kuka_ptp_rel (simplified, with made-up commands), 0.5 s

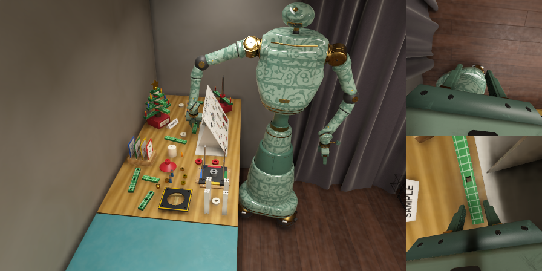R joints 49 70 -131 71 -85 32 160, 97 -587 819, -31 -6 -95, -18 98 0, 41. L joints -14 33 -58 65 13 -46 -15, 25 339 658, -4 19 -98, 100 2 -4, 54. Torso joints 516. Base. Camera 1801 -34 1954, -79 -23 -56, -28 96 0

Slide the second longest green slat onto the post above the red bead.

R: PTP_REL {A1 -6.97, A2 -2.94, A3 6.28, A4 -5.46, A5 2.70, A6 0.60, A7 -3.52}
L: PTP_REL {A1 -0.12, A2 0.17, A3 0.06, A4 0.39, A5 0.02, A6 -0.21, A7 0.10}
SET_torso({t1 -0.9})
